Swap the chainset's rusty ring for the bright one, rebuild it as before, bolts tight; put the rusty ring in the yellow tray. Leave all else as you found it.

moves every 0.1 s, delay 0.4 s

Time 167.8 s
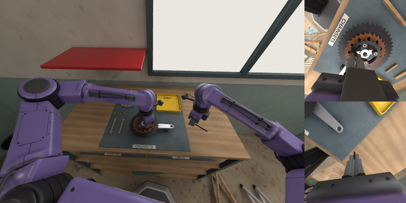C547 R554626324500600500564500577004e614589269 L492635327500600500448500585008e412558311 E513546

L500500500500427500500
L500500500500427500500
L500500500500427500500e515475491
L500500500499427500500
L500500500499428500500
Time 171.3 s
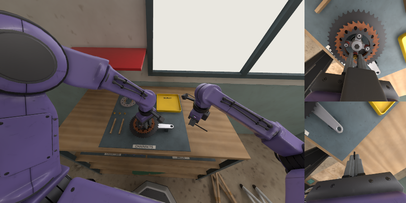C547 R554626324500600500564500577004e614589268 L492635326500600500587500549015e449520287 E513546

L500500500500569500500
L501500500501569500500
L500500500501569500500e472524518
L500500500500569500500
L500500500500569500500
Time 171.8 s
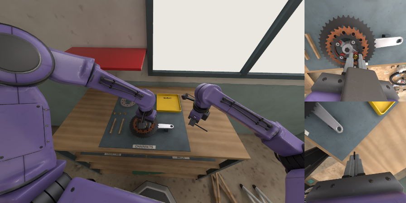C547 R554626324500600500564500577004e614589269 L492635326500600500584500446015e434527296 E513546

L500500500500570500500e478527514
L500500500500570500500
L500500500500569500500
L500500500500569500500e484525510
L500500500500569500500
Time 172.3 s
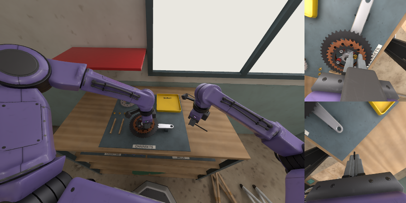C547 R554626324500600500564500577004e614589268 L492635326500600500492500400015e423538304 E513546

L500500500500570500500
L499500500501570500500e488524507
L500500500500570500500
L500501500500569500500
L500500500500569500500e492522505
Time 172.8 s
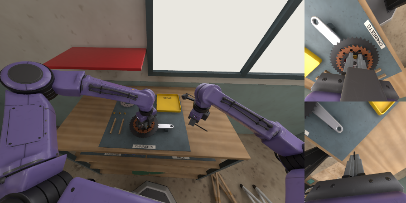C547 R554626324500600500564500577004e614589269 L492635326500600500409500459015e416549308 E513546

L500500500500566500500
L500500500500546500500
L500500499500523500485
L500500499500506500500
L500500500500495500500
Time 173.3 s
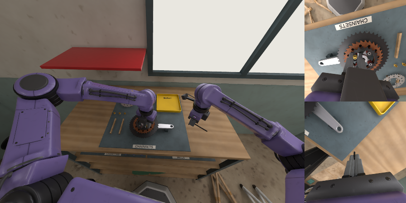C547 R554626324500600500564500577004e614589268 L492635326500600500421500561015e412559311 E513546

L500500500500474499500
L500500500500452500500e503488497
L500500500500436500500
L500500500500429500500
L500500500500428500500e508479495
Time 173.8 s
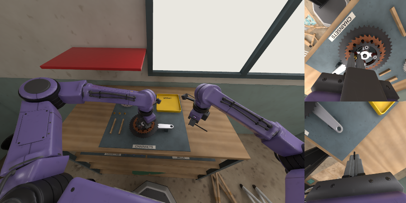C547 R554626324500600500564500577004e614589268 L492635326500600500439500580009e412560311 E513546

L500500500500427500500
L500500500500427500500
L500500500500427500500e513475492
L500500500500428500500
L500500500499428500500
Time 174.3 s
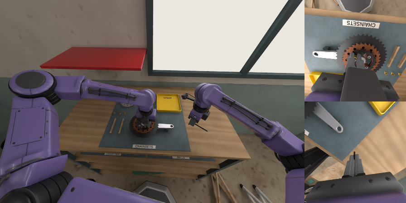C547 R554626324500600500564500577004e614589269 L492635327500600500400500493009e415551309 E513546

L500500500499427500500e518474488
L500500500500427500500
L500500500500427501500e522474486
L500500500500428501500
L500500500500428500500
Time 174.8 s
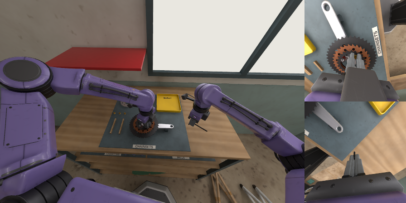C547 R554626324500600500564500577004e614589269 L492635326501600500464500407009e422539304 E513546

L500500499500428500500e529476481
L500500499500427500500
L500500499500427500500
L500500499500428500500e533483478
L500500499500428500500
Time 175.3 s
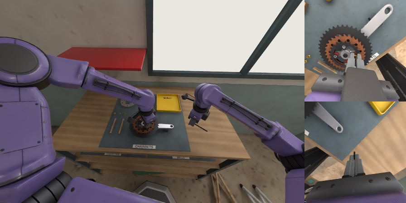C547 R554626324500600500564500577004e614589269 L492635327500600500568500427009e434527297 E513546

L500500499500428500500
L500500499500428500500
L500500499500428500500e533494480
L500500500500428500500
L500500500500428500500
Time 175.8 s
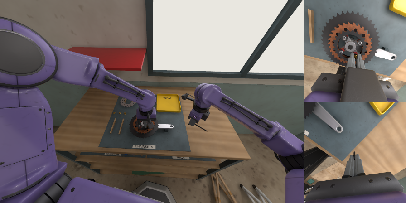C547 R554626324500600500564500577004e614589268 L492635326500600500595500531008e448520287 E513546

L500500500500432500500
L500500500500452500500
hold
hold
hold
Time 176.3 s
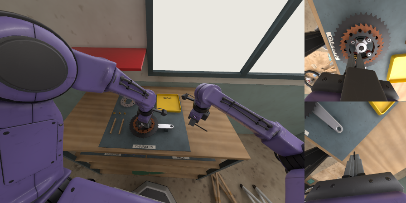C547 R554626324500600500564500577004e614589268 L492635326501600500525500597008e460518279 E513546

hold
L500500500500524500510
L500500500500549500507e477499515
L500500500500566500500
L499500500500570500500
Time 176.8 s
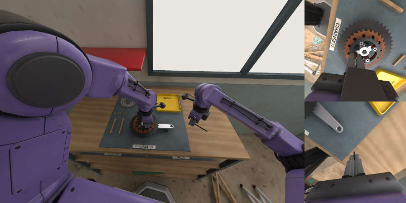C547 R554626324500600500564500577004e614589269 L492635327500600500483500598008e466518276 E513546

L499500500500571500500e467505521
L500500500500571500500
L500500500500570500500e465509523
L500500500500570500500
L500500500500570500500
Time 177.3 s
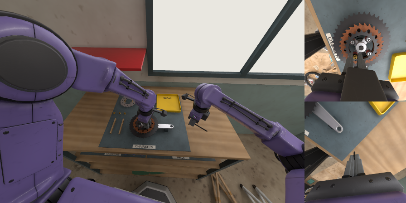C547 R554626324500600500564500577004e614589268 L492635326500600500549500587015e457518281 E513546

L500500500500570500500e467517521
L500499500501570500500
L500500500501570500500e467522521
L500500500500571500500
L500500500500571500500
